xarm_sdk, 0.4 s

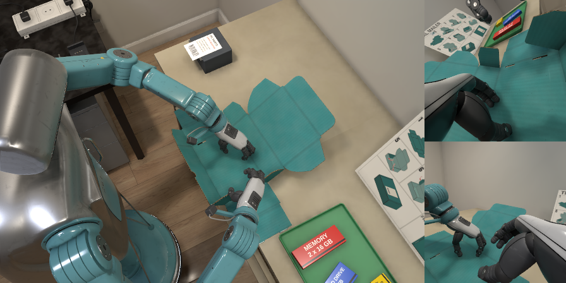R 472 -146 134, -2 66 -75, 94 27 22, 49, tips 15 15 125, 21 79 125, 4 79 125. L 526 -10 17, 0 -1 -100, -69 72 -1, 46, tips 16 -17 124, 21 -78 126, 4 -78 125. Base. Camera 267 -524 1209, 16 44 -89, 90 -44 -6
right.set_servo_cartesian([471.7, -145.8, 133.8, 163.8, -38.8, 116.6])
right.set_gripper_position(432)
right.move_thumb(15.2, 14.8, 124.7)
right.move_index(21.4, 78.5, 125.3)
right.move_middle(4.0, 78.8, 125.2)
left.set_servo_cartesian([525.7, -9.7, 17.3, -179.5, -0.2, -136.1])
left.set_gripper_position(408)
left.move_thumb(15.8, -16.8, 124.1)
left.move_index(20.8, -77.9, 125.6)
left.move_middle(3.7, -77.9, 125.0)
base.move(0.0, 0.0, 0.0)

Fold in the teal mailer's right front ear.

right.set_servo_cartesian([474.3, -146.6, 133.1, 163.4, -38.2, 117.6])
right.set_gripper_position(434)
right.move_thumb(15.1, 14.9, 124.7)
right.move_index(21.4, 78.4, 125.3)
right.move_middle(4.0, 78.0, 125.4)
left.set_servo_cartesian([524.4, -8.2, 9.3, -179.8, -0.1, -136.0])
left.set_gripper_position(374)
left.move_thumb(16.3, -21.2, 124.1)
left.move_index(21.0, -78.5, 125.9)
base.move(-0.1, -0.1, 0.0)
